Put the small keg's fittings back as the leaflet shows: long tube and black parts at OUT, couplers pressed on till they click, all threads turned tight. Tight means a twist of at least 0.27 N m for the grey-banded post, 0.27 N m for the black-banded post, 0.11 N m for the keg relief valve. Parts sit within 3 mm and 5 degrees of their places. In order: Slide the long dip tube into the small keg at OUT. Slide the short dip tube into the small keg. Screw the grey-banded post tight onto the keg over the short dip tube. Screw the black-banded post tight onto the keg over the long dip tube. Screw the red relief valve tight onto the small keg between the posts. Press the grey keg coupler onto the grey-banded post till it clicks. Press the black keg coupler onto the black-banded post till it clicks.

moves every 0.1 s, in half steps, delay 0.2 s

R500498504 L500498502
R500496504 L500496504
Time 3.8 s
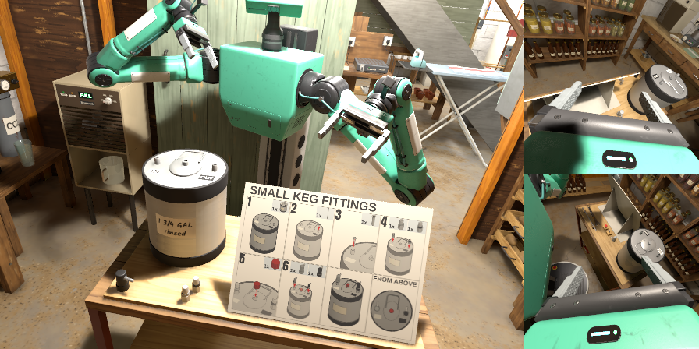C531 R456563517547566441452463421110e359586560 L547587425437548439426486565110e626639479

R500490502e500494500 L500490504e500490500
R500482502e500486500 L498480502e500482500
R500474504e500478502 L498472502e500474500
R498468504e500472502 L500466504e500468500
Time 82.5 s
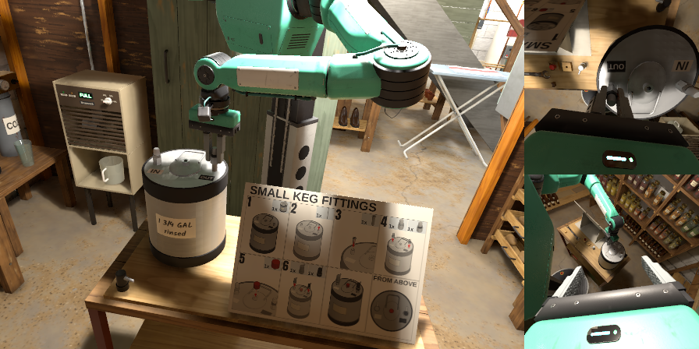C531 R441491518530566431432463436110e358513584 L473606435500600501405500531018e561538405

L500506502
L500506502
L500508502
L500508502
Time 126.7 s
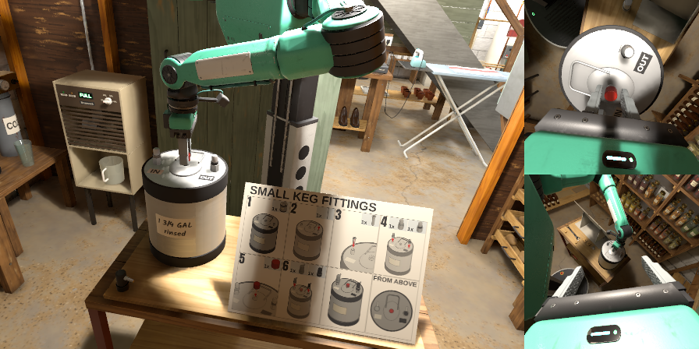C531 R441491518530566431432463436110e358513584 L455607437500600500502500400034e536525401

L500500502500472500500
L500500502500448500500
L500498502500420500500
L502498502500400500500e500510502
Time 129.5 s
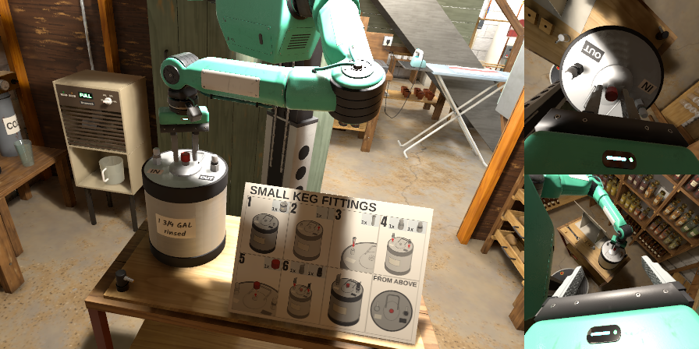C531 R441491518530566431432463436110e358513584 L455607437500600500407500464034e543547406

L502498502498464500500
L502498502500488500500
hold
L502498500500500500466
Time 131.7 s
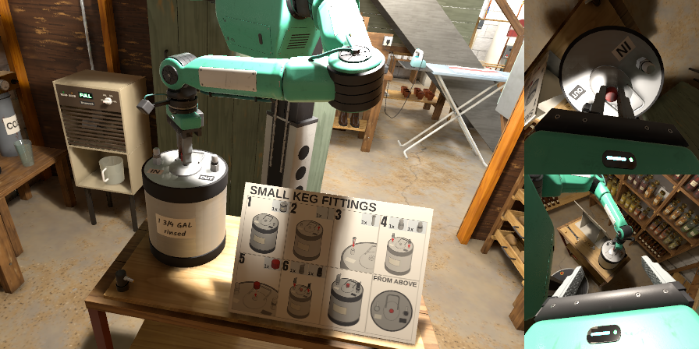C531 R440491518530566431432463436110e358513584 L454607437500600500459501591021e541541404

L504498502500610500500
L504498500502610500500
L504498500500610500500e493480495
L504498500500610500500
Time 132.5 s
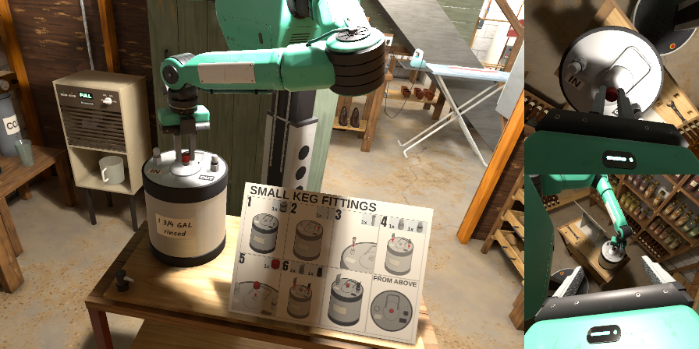C531 R441491518530566431432463436110e358513584 L455608437500600500595500532021e539533402

L502498498500610500500
L502498498500610500500
L502498498500610502500
L500498498500610502500
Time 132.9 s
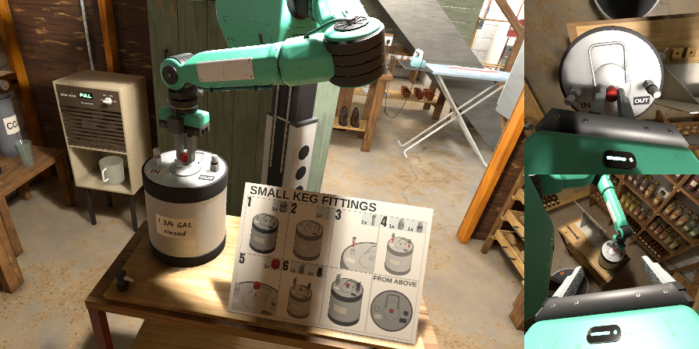C531 R441491518530566431432463436110e358513584 L455608437500600500587500451021e538529401

L500498498500608502500e492480497
L500498500500590502500
L500498500500566502513
L500498500500536502500
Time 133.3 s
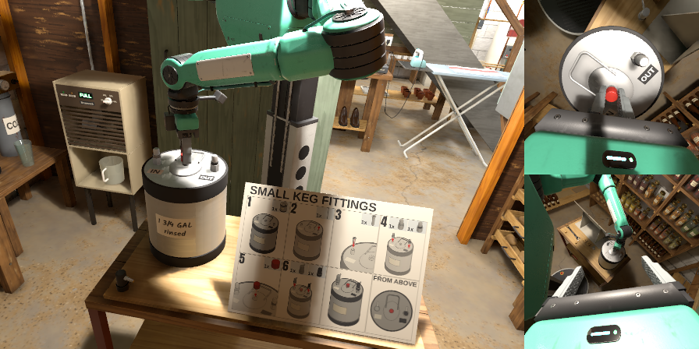C531 R441490518530566431432463436110e358513584 L455608437500600500525500403021e537526401

L502498502500512500500
L502498502
L500498502500496500500
L500498502500480500500
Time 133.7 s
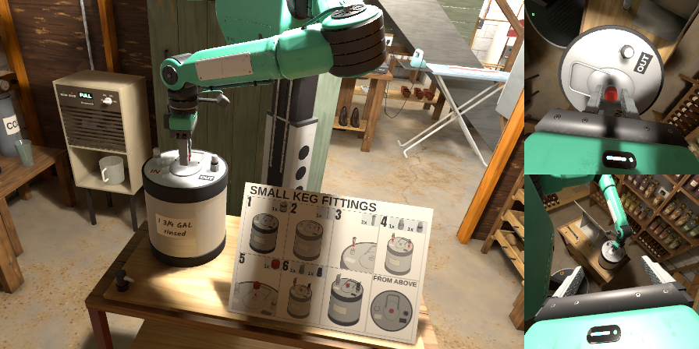C531 R441491518530566431432463436110e358513584 L455608437500600500501500400034e536525400

L502498502500458500500
L502500502500428500500
L502500502500402500500
L500498502500392500500
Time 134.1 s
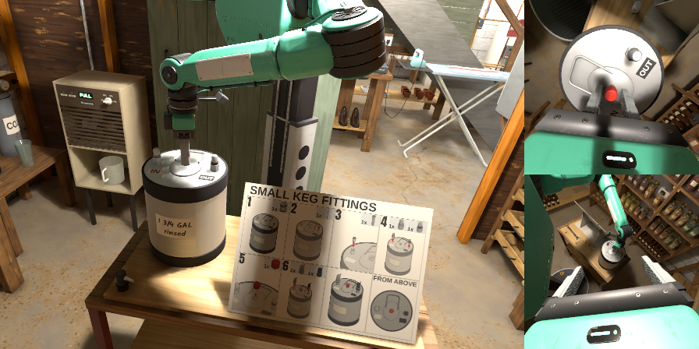C531 R441491518530566431432463436110e358513584 L455608437500600500525500403034e537525401

L502498502500390500500
L502498502500390500500e500508502
L500498502500390500500
L500498502500390498500
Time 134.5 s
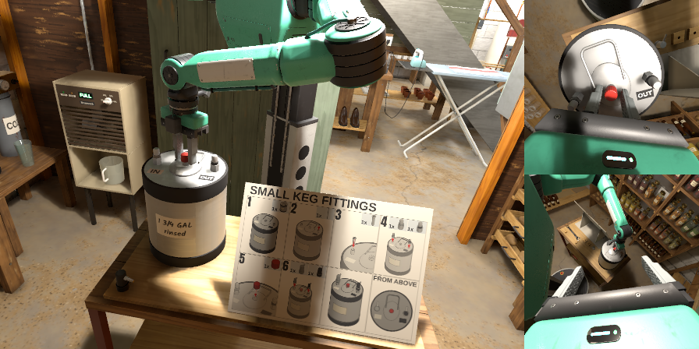C531 R441491518530566431432463436110e358513584 L455608437500600500587500451034e538529401

L502500502500390498500
L502498502498390500500
L502498502498390500500
L502498502500390500500
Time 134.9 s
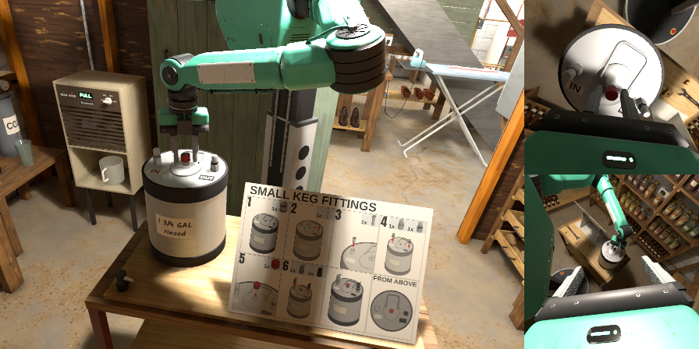C531 R441491518530566431432463436110e358513584 L455608437500600500595500532034e539532402

L500498502500390500500
L500498502500390500500e500514504
L502500502500390500500
L500498502500390500500
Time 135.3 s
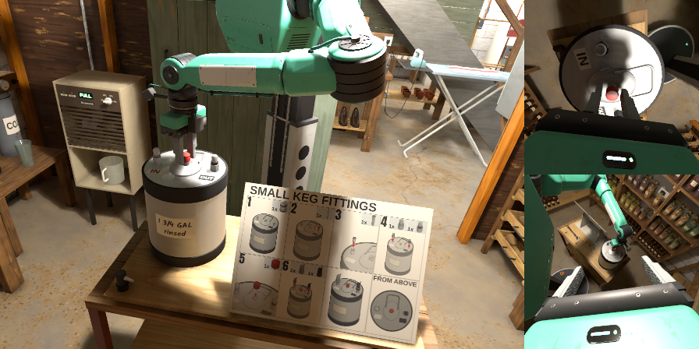C531 R441491518530566431432463436110e358513584 L455608437500600500540500592034e540536403

L502500502500390498500
L502498502500390498500
L500498502500390500500e500514504
L500498502498390500500
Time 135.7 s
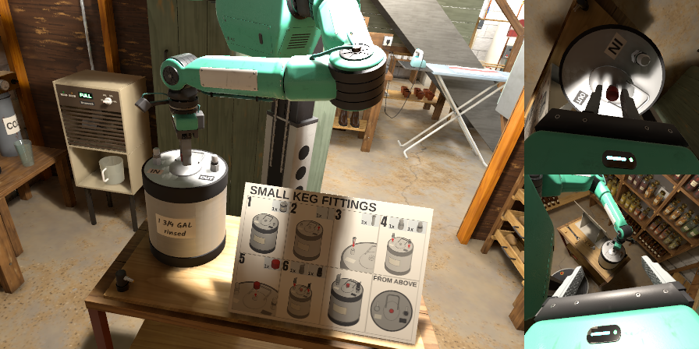C531 R441491518530566431432463436110e358513584 L455608437500600500459500591034e541540404

L502498502498390498500
L502498502500390500500
L502500502500390500500
L502500502500390500500
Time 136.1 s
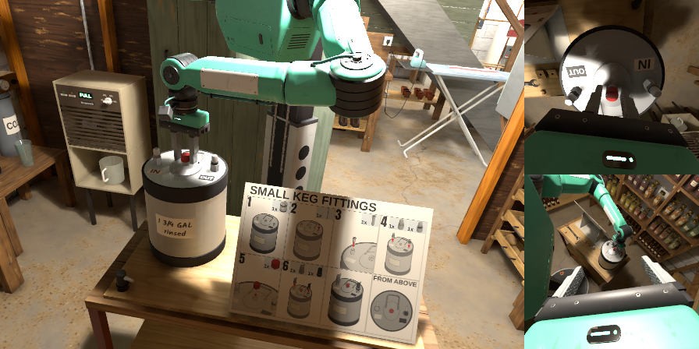C531 R441491518530566431432463436110e358513584 L455608437500600500405500531034e542544405

L500498502500394500500e499516506
L500498502500416498500
L500498502500444498500
L502498502500472500500
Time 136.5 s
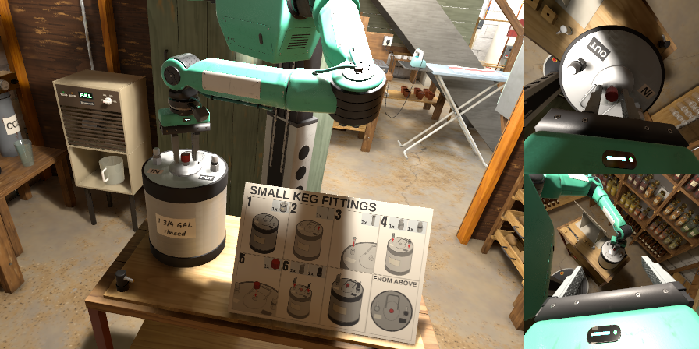C531 R441491518530566431432463436110e358513584 L455608437500600500412500453034e544548407

hold
hold
L502500502500500500466
hold
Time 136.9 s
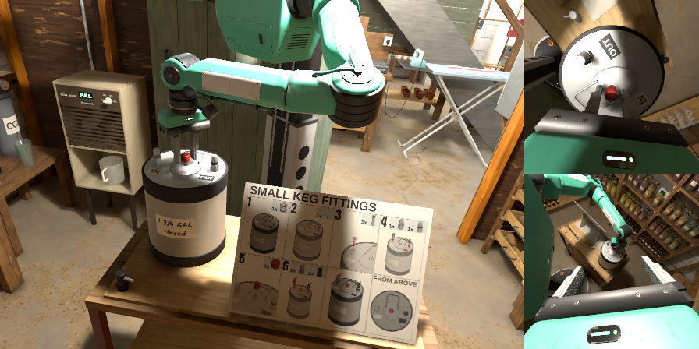C531 R441491518530566431432463436110e358513584 L455608437500600500422500438034e544550407

L500498502
hold
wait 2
L500498502500522500504
L500498502500548500500
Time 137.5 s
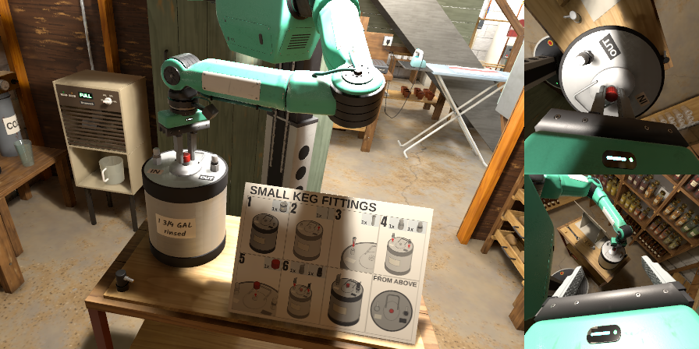C531 R441491518530566431432463436110e358513584 L455608437500600500422500437021e544550407

L502498502500576500500
L502498502500598502500
L502498502500608502500e493478493
L502498502500610500500
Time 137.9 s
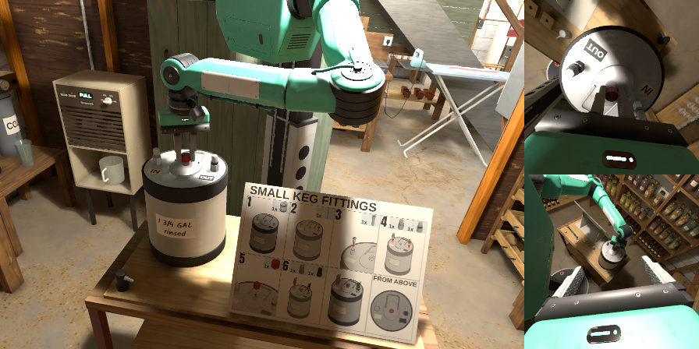C531 R441491518530566431432463436110e358513584 L455608437500600500403500476022e543548407

L502498502500610500500
L502498502500610502500e493478493
L502498502500610502500
L504498502500610502500
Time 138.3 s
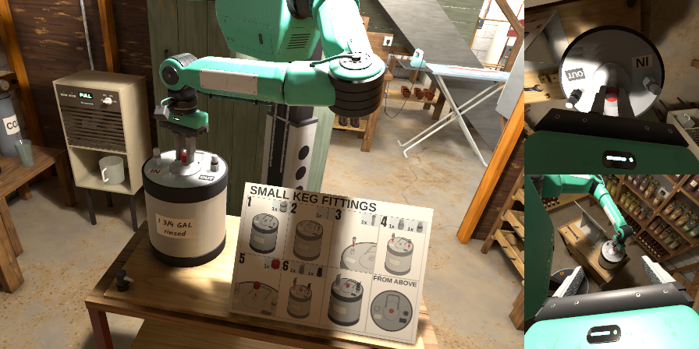C531 R441491518530566431432463436110e358513584 L455608437500600500417500556022e542544405

L504498502500610502500
L504498502500610500500e491482495
L504498502500610500500
L504498500500610500500
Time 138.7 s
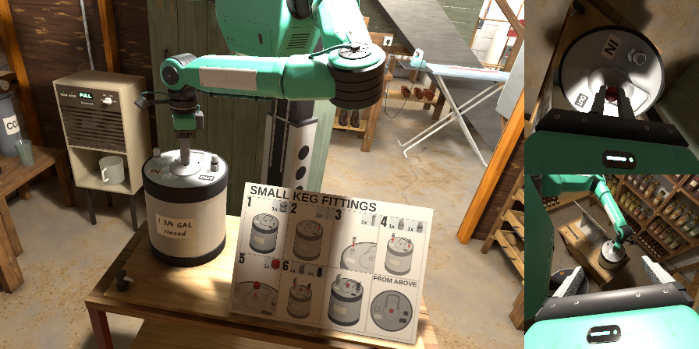C531 R440491518530566431432463436110e358513584 L454608437500600500486500599022e541540404

L504498500500612500500e493480495
L504498500500610500500
L504498500500610500500
L504498500500610500500
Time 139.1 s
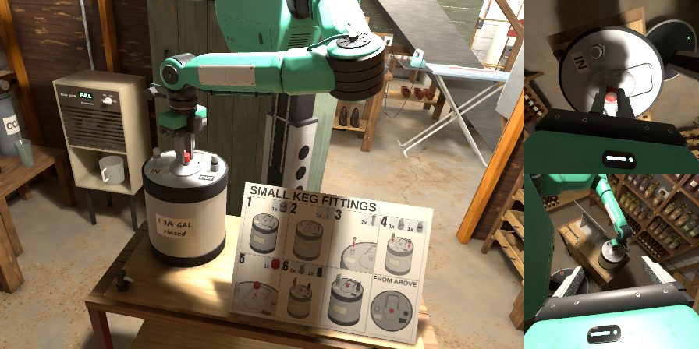C531 R441490518530566431432463436110e358513584 L454608437500600500564500577022e540536403

L504498498500610500500e491478495
L504498498500610500500
L502498498500612500500
L502498498500606500500
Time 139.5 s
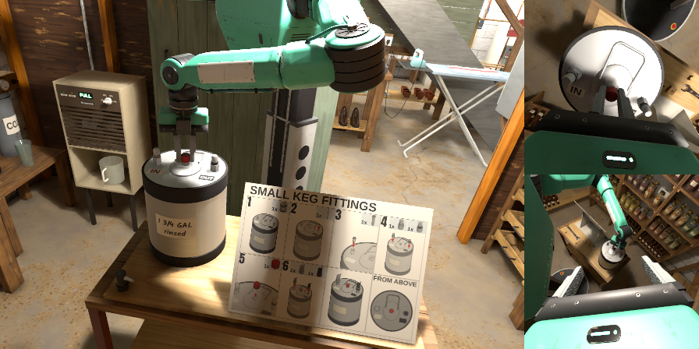C531 R441491518530566431432463436110e358513584 L455608437500600500600500504022e539532402

L502498498500584502500
L502498498500564502500
L502498498498560500500
L500498498498562502500e492488499
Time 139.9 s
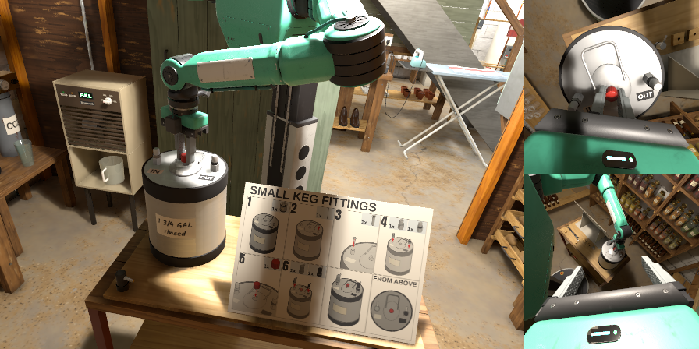C531 R441491518530566431432463436110e358513584 L455608437500600500579500438022e538529401

L500498500500564502500
L500498500500562500500
L500498500500538500500
L500498500500514502500
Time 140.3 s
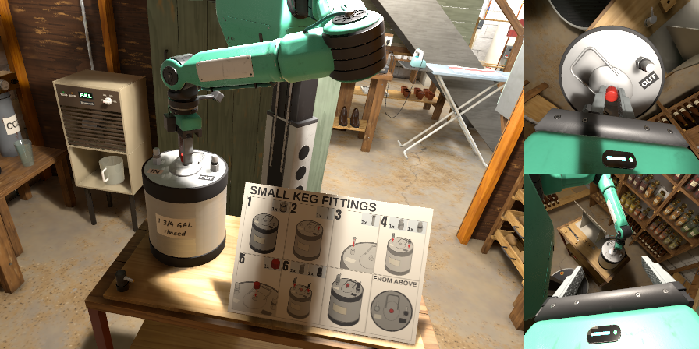C531 R441491518530566431432463436110e358513584 L455608437500600500542500409022e537527401

hold
hold
L502498500500500500522
hold
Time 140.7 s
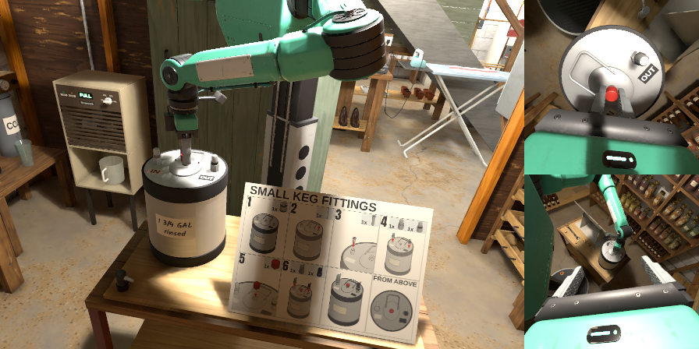C531 R441491518530566431432463436110e358513584 L455608437500600500532500405022e537526401

hold
hold
hold
hold
L502484502
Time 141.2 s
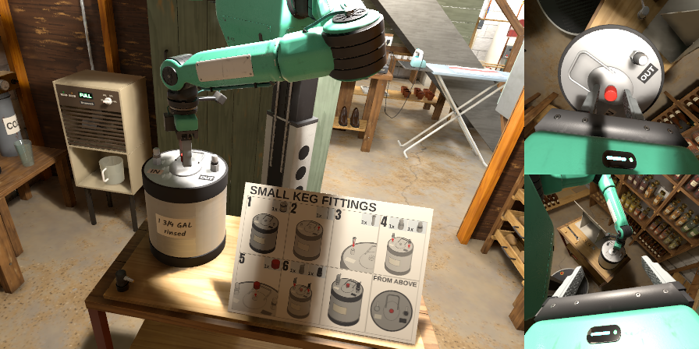C531 R441491518530566431432463436110e358513584 L455608437500600500532500405044e537526401

L510468501
L536458494498496504500
L565456488499490508500
L587460486499486510500
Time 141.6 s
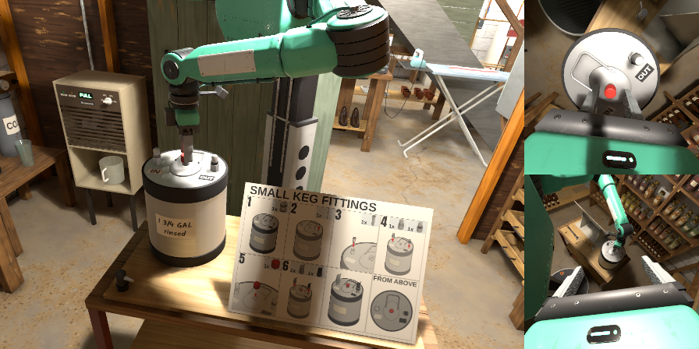C531 R440491518530566431432463436110e358513584 L456604437500600500532500405044e538525400

L595468485499486510500
L596486491499482508500
L594510497499476508500
L587536506499472506500
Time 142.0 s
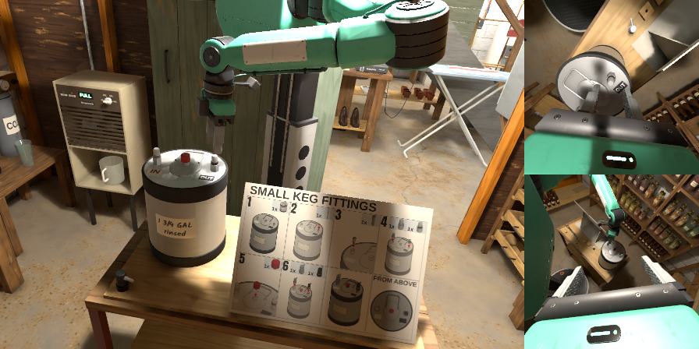C531 R441490518530566431432463436110e358513584 L475596433492600499541502409044e562520402

L578556513498470504500
L570570516498470502500
L562576517500472502500
L554584516500472500500e513512507
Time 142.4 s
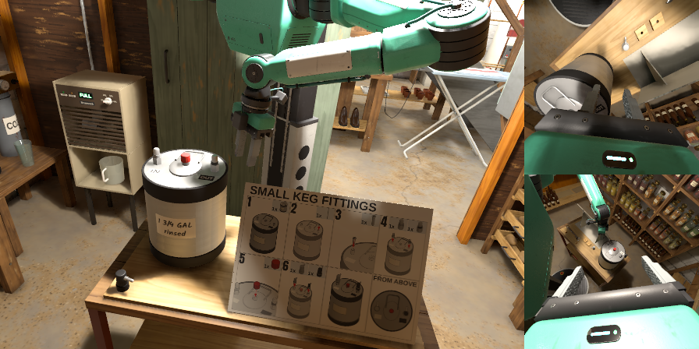C531 R441490518530566431432463436110e358513584 L493605435488599496560504420044e583520409

L546588513502474498500
L535592506504480496500
L526596501505486491500
L513598494505490489500
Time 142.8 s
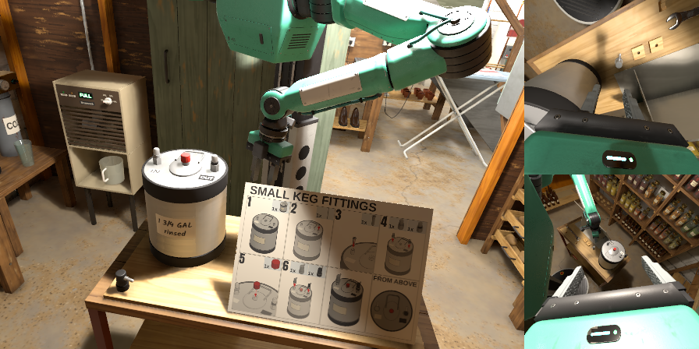C531 R441490518530566431432463436110e358513584 L505625437489599495575504433044e587523411

L503596492507492489500
L501584492507494489500
L502568496
L500546500502498498500e467524496
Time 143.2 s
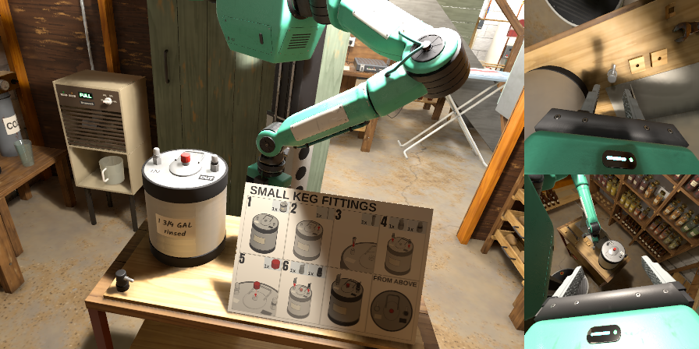C531 R441491518530566431432463436110e358513584 L507646436498600499580501439044e578533409

L500528502500500498500
L500510502
hold
hold
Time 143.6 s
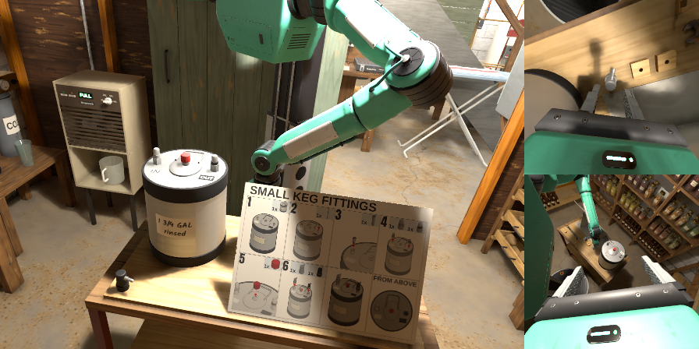C531 R441491518530566431432463436110e358513584 L507656435500600500580500440044e571538408

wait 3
L498514500
L498532500
L498548500500502500500
L498554498
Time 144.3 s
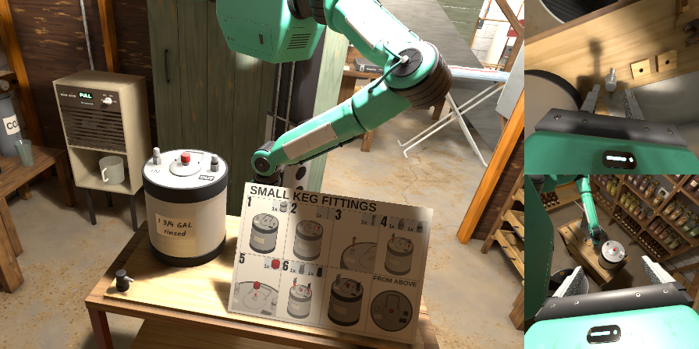C531 R441490518530566431432463436110e358513584 L507657435500600500580500440044e570539408

L498544500
L498526502
hold
hold
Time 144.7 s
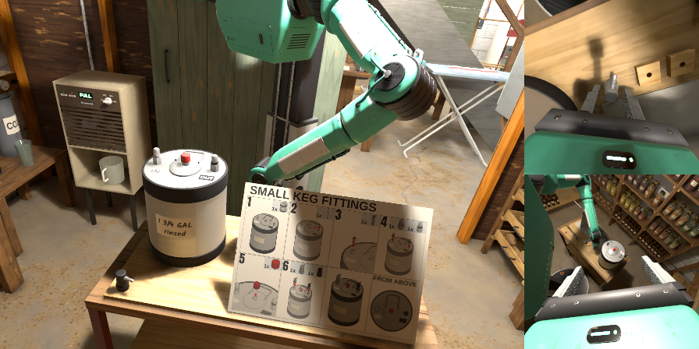C531 R441491518530566431432463436110e358513584 L506668435500600500579500439044e566546409

L500498502
L500498502500500502460
L500498502500500502460
L502498502500500500462
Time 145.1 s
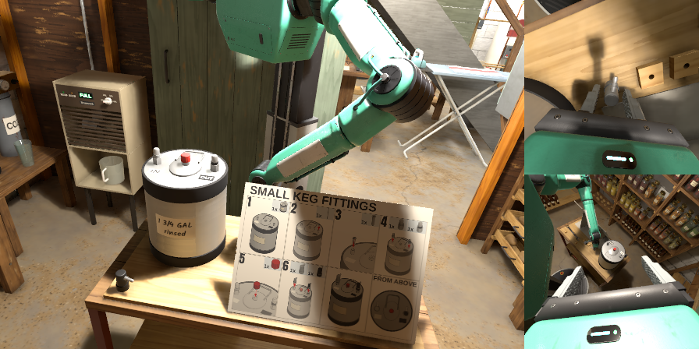C531 R441490518530566431432463436110e358513584 L506669435500600500579500439044e565547409

hold
hold
hold
hold
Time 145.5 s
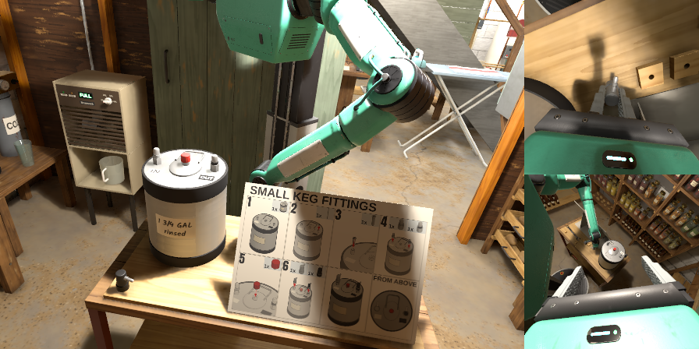C531 R441491518530566431432463436110e358513584 L506669435500600500579500439023e565546409

hold
L500484502
L500464502
L500436504500498500500
L505414506500496502500
L505400507498494502500e542446497
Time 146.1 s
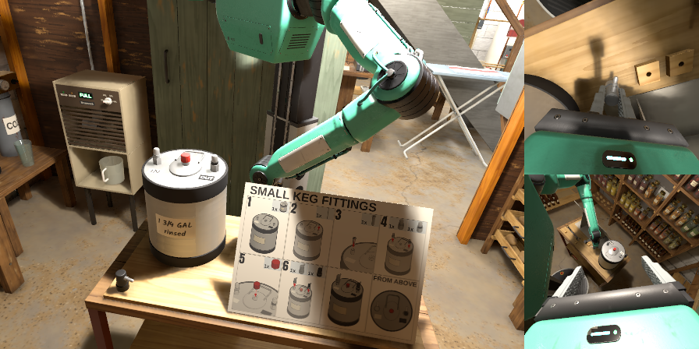C531 R441491518530566431432463436110e358513584 L506664435500600500579500439023e567544409

L503396510498492502500e542448501
L501394508500490502500e545448505
L501394508500490502500
L493396509500490502500
